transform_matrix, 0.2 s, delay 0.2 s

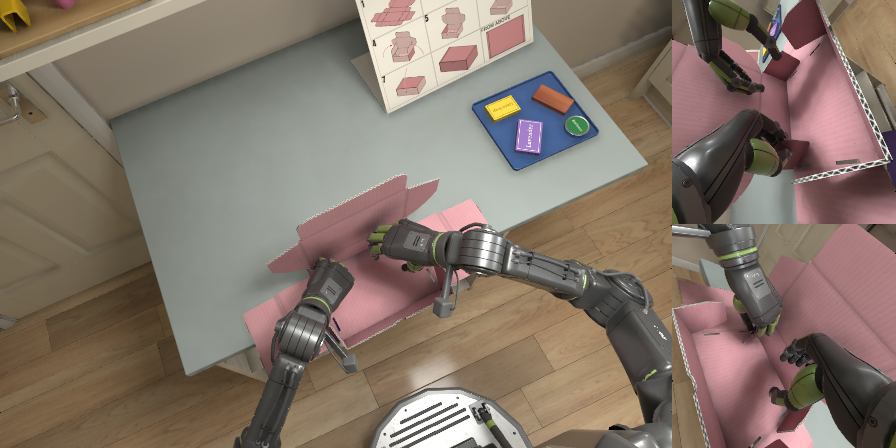R 473 -30 949, 15 12 -98, 74 65 19, 48, tips 16 20 124, 21 81 126, 4 86 125, -12 88 122, -27 86 110. L 498 103 898, 42 12 -90, -41 91 -7, 0, tips 18 -46 121, 22 -57 124, 4 -55 123, -13 -53 121, -28 -56 109. Base. Camera 215 115 1867, 38 -8 -92, -40 -91 -9
right matrix: -0.656 0.740 0.145 0.473 0.754 0.645 0.121 -0.030 -0.004 0.189 -0.982 0.949; gripper: 0.048; thumb: 0.016 0.020 0.124; index: 0.021 0.081 0.126; middle: 0.004 0.086 0.125; ring: -0.012 0.088 0.122; little: -0.027 0.086 0.110
left matrix: -0.809 -0.412 0.420 0.498 -0.398 0.909 0.124 0.103 -0.433 -0.067 -0.899 0.898; gripper: 0.000; thumb: 0.018 -0.046 0.121; index: 0.022 -0.057 0.124; middle: 0.004 -0.055 0.123; ring: -0.013 -0.053 0.121; little: -0.028 -0.056 0.109
base: 0.000 0.000 0.000

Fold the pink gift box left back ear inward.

right matrix: -0.629 0.692 0.355 0.478 0.778 0.567 0.273 -0.017 -0.012 0.447 -0.894 1.000; gripper: 0.064; thumb: 0.015 0.007 0.124; index: 0.021 0.086 0.126; little: -0.028 0.089 0.109
left matrix: -0.814 -0.415 0.406 0.499 -0.397 0.908 0.132 0.106 -0.423 -0.054 -0.904 0.889; thumb: 0.019 -0.072 0.106; index: 0.019 -0.034 0.112; middle: 0.004 -0.047 0.119; ring: -0.012 -0.051 0.120; little: -0.028 -0.056 0.110
